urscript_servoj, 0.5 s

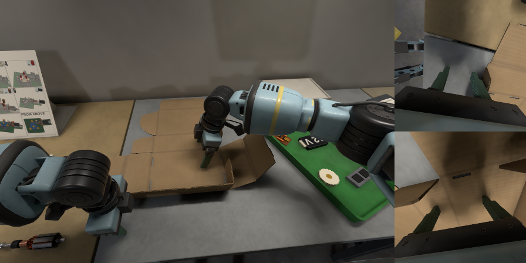R joints 103 22 -92 82 88 -72 -32, 543 -56 16, 0 21 -98, -100 -2 0, 99. L joints 101 46 -95 133 74 -86 -1, 341 165 27, 1 -1 -100, 100 1 1, 50. Torso joints 436. Base. Head -5 46. Camera 176 -7 498, 69 -6 -72, -9 -100 0
servoj([1.8034, 0.3847, -1.6135, 1.4264, 1.5370, -1.2595, -0.5558]) # right
rq_move(25) # right
servoj([1.7606, 0.8032, -1.6508, 2.3217, 1.2905, -1.4964, -0.0246]) # left
rq_move(139) # left
set_torso([0.436])
set_base([0.000, 0.000, 0.0000])
set_head([-0.0876, 0.8040])

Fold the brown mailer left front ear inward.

servoj([1.7881, 0.3823, -1.6242, 1.4218, 1.5177, -1.2374, -0.5537]) # right
rq_move(24) # right
servoj([1.7727, 0.7737, -1.6254, 2.1737, 1.3273, -1.4846, -0.1506]) # left
rq_move(80) # left
set_base([0.000, 0.000, 0.0001])
